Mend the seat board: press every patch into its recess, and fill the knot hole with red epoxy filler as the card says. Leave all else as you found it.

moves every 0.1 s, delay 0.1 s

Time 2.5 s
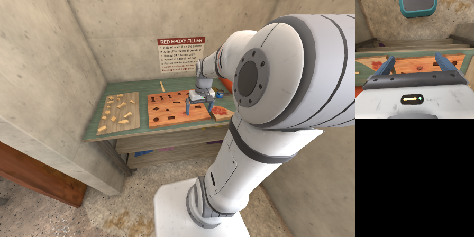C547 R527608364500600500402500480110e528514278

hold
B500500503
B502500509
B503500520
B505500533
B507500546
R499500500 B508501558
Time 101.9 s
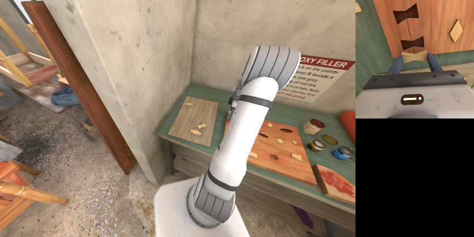C547 R591640391500600500462500408065e554532322

R507506497
R502502499
R500500500
hold
hold
R500502500
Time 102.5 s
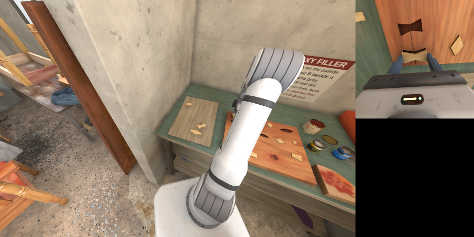C547 R596643389500600500465500406065e557533323

R500504500
R500505500500499500500
R500505500
R500505500
R500504500
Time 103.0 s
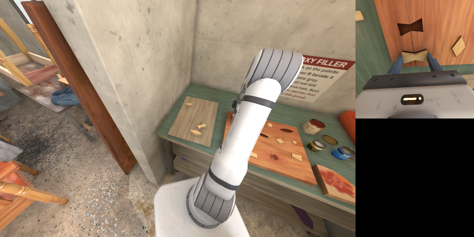C547 R596645389500600500466500406065e558534324

R500503500
R500503500
R500504500
R500504500
R500504500
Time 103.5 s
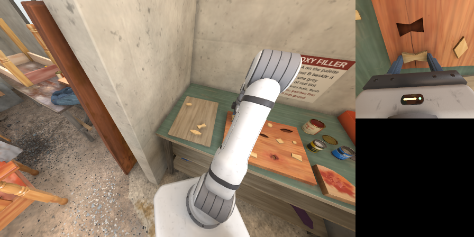C547 R596647389500600500466500406065e558534324

R500504500
R500504500
R500505500
R500507500
R500500500
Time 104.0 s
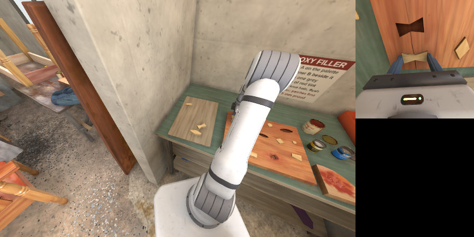C547 R596649390500600500466500406065e559535325

hold
hold
hold
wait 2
R500500500500500500510
R500500500500500500506
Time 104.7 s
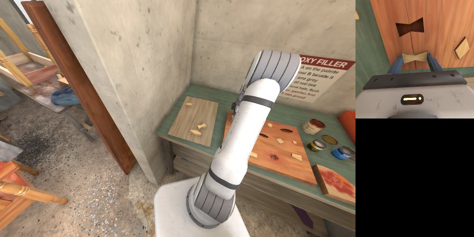C547 R596648389500600500466500406065e558535325

hold
hold
R500495499
R499486499500501500500
R490480497500505500500
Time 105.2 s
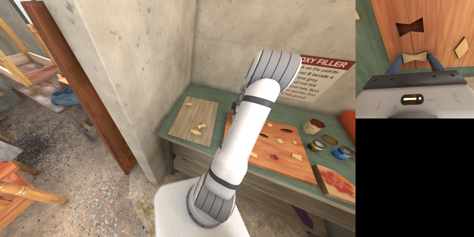C547 R596647389500600500466500406071e558534324

R473481494500513500500
R459487490500520500500
R450494487500525500500
R447499486500527500503
R446500486499527500500
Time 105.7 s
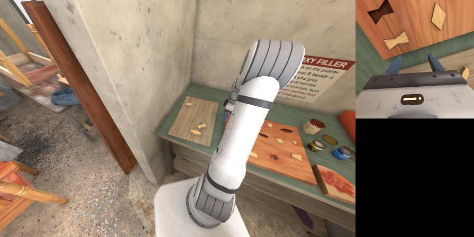C547 R578640385500600501438501422071e549527317

R447500487499527501500
R447501487500527501500
R448503487500524500500
R451505487500519500500
R460507490500512501500
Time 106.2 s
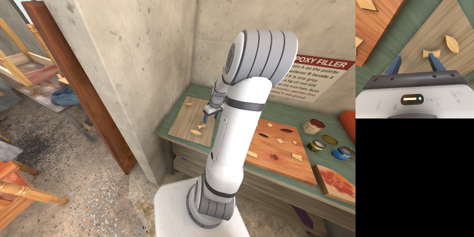C547 R550641378501600500409501458074e536522310

R472507493500506501500
R484505496
R493502498
hold
hold
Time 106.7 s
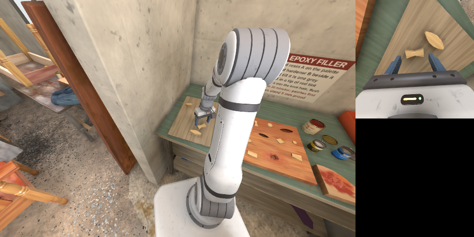C547 R539644375500600500406500466074e531521309

hold
R500504500
R500508500
R500511500
R501510500
R501509500
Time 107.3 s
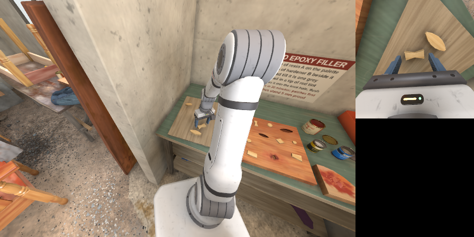C547 R539647375500600500406500466074e532522311

R500508500500500500471
hold
R500501500
hold
hold
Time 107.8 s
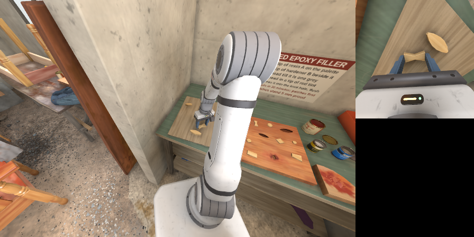C547 R539650375500600500406500466056e532523313

hold
R500498500
R500491500
R502482500500499500500
R511475501500496500500
R522473503500491500500
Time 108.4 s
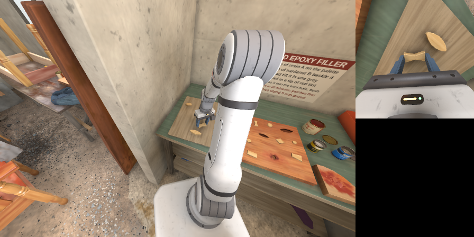C547 R539646375500600500406500465055e532521310

R536482505499486500500
R547493506500482500500
R553501507500480500500
R553501506500480500500
R553501506500479499500
